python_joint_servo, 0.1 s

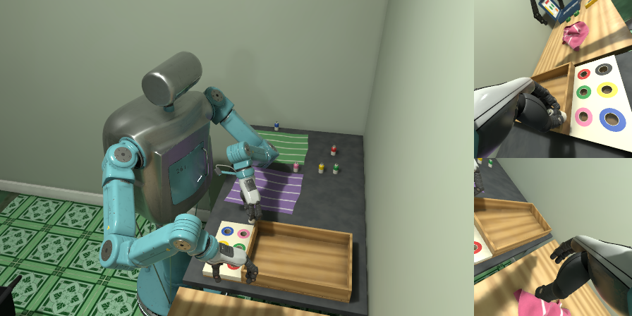R joints 64 44 -19 90 69 -94 -16, 576 -323 210, 0 0 -100, 79 61 0, 65, tips 15 7 125, 21 87 125, 4 87 125. L joints 57 12 -57 123 27 -103 44, 431 -15 115, 0 0 -100, -87 49 0, 13, tips 15 -34 124, 22 -60 125, 4 -64 125. Torso joints 252. Base. Camera 982 -846 1072, -48 66 -58, 83 56 -4
right.servo_j([1.120, 0.763, -0.327, 1.566, 1.197, -1.643, -0.277])
right.gripper.move(0.065)
right.move_thumb(0.015, 0.007, 0.125)
right.move_index(0.021, 0.087, 0.125)
right.move_middle(0.004, 0.087, 0.125)
left.servo_j([0.989, 0.208, -0.990, 2.143, 0.476, -1.795, 0.769])
left.gripper.move(0.013)
left.move_thumb(0.015, -0.034, 0.124)
left.move_index(0.022, -0.060, 0.125)
left.move_middle(0.004, -0.064, 0.125)
torso.move(0.252)
base.move(0.000, 0.000, 0.000)

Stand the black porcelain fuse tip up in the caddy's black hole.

right.servo_j([1.118, 0.762, -0.326, 1.565, 1.197, -1.640, -0.279])
right.move_middle(0.004, 0.088, 0.125)
left.servo_j([1.111, 0.110, -1.141, 2.025, 0.522, -1.716, 0.853])
left.gripper.move(0.000)
left.move_thumb(0.016, -0.045, 0.120)
left.move_index(0.021, -0.054, 0.123)
left.move_middle(0.005, -0.057, 0.122)
